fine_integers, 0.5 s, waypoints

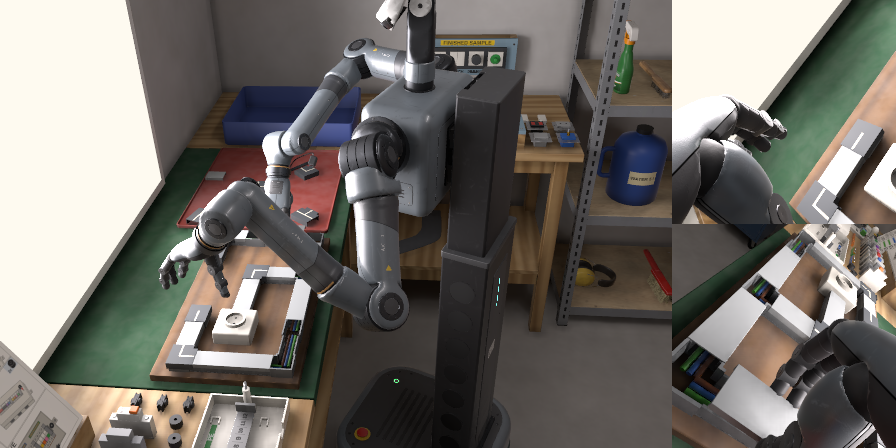R 395 66 868, 0 -1 -100, -38 93 -1, 35, tips 16 15 123, 25 66 124, 6 66 125, -13 42 57. L 297 504 1024, 0 0 -100, -100 0 0, 96, tips 17 13 122, 29 -106 123, 6 -107 125, -18 -107 121. Base. Camera -484 1290 1839, 43 -73 -54, -87 -49 -4
39512,6558,86812,-6011,30821,-138,3488,1585,1450,12339,2525,6602,12445,560,6574,12466,-1348,4210,5696,29742,50394,102379,-22169,22248,75,9600,1687,1266,12195,2906,-10600,12348,560,-10693,12459,-1799,-10701,12100,0,0,0

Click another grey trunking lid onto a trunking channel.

39385,6393,86509,-6640,30381,1148,1987,2041,5149,11336,2424,4907,11877,560,4843,11742,-1327,4136,5745,29738,50383,102375,-22166,22248,71,9600,1684,1266,12195,2906,-10600,12348,560,-10693,12459,-1799,-10701,12100,0,0,-3
